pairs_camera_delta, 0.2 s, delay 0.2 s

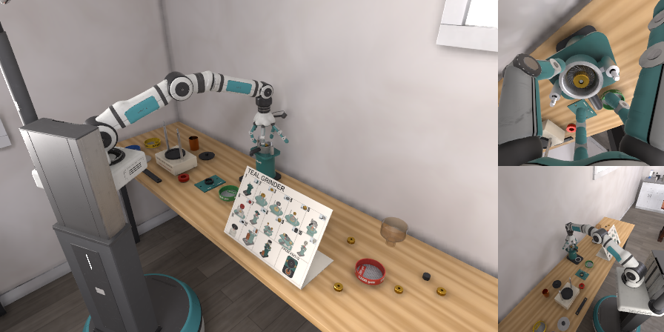R 78 -132 1716, 4 86 51, -72 38 -58, 80, tips 0 -48 147, 111 -36 131, 28 39 146, -28 39 146, -110 -36 131. Base. Camera 983, -4 -86 -51

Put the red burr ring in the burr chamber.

position x=-49 y=-12 z=-23 rotation rx=-0.2 ry=-4.9 rz=-2.8 grip=-15 thumb thumb_x=+0 thumb_y=+11 thumb_z=-2 index index_x=+1 index_y=-1 index_z=+0 middle middle_x=-6 middle_y=-8 middle_z=-1 ring ring_x=+5 ring_y=-8 ring_z=-1 little little_x=-1 little_y=-1 little_z=-1 | base forward=+0 left=+0 turn_left=+0.0
